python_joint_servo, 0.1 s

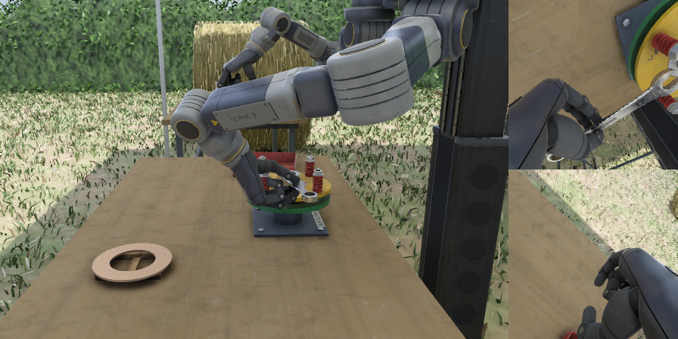R joints 79 77 -73 121 70 -79 28, 429 -271 272, 0 0 -100, 98 18 0, 17, tips 17 24 107, 17 70 108, 6 43 74, -10 40 66, -21 39 59. L joints 50 76 -102 80 113 -104 49, 319 199 163, -94 -30 -16, -16 -2 99, 1, tips 15 -39 123, 21 -55 125, 4 -56 125, -10 -37 59, -21 -37 54. Torso joints 643. Base. Camera 412 994 424, -2 -96 -28, -100 2 -1
right.servo_j([1.382, 1.348, -1.272, 2.119, 1.218, -1.370, 0.490])
right.gripper.move(0.017)
right.move_thumb(0.017, 0.024, 0.107)
right.move_index(0.017, 0.070, 0.108)
right.move_middle(0.006, 0.043, 0.074)
right.move_ring(-0.010, 0.040, 0.066)
right.move_little(-0.021, 0.039, 0.059)
left.servo_j([0.876, 1.335, -1.781, 1.394, 1.966, -1.812, 0.858])
left.gripper.move(0.001)
left.move_thumb(0.015, -0.039, 0.123)
left.move_index(0.021, -0.055, 0.125)
left.move_middle(0.004, -0.056, 0.125)
left.move_ring(-0.010, -0.037, 0.059)
left.move_little(-0.021, -0.037, 0.054)
torso.move(0.643)
base.move(0.000, 0.000, 0.000)

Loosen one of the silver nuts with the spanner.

right.servo_j([1.383, 1.349, -1.270, 2.120, 1.219, -1.371, 0.491])
right.move_thumb(0.017, 0.024, 0.106)
left.servo_j([0.861, 1.314, -1.792, 1.377, 1.942, -1.799, 0.845])
left.gripper.move(0.000)
left.move_thumb(0.015, -0.049, 0.119)
left.move_index(0.020, -0.046, 0.122)
left.move_middle(0.004, -0.054, 0.125)
left.move_ring(-0.010, -0.037, 0.060)
left.move_little(-0.021, -0.037, 0.055)
